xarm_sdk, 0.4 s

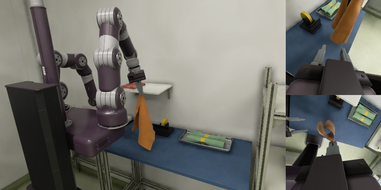R 386 -131 1202, 17 -12 -98, 51 -84 19, 2. L 387 20 1004, 30 -74 -60, -93 -38 0, 49. Base. Camera -502 -695 1480, 82 51 -27, 51 -86 -6
right.set_servo_cartesian([386.2, -131.5, 1201.9, 168.8, -4.7, 32.2])
right.set_gripper_position(15)
left.set_servo_cartesian([386.5, 19.8, 1004.2, -179.9, -52.9, -67.8])
left.set_gripper_position(444)
base.move(0.0, 0.0, 0.0)

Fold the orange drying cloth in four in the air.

right.set_servo_cartesian([385.4, -131.4, 1202.0, 173.6, -8.3, 18.1])
right.set_gripper_position(0)
left.set_servo_cartesian([387.7, 12.8, 1003.7, -180.1, -53.2, -65.9])
base.move(0.0, -0.1, 0.0)
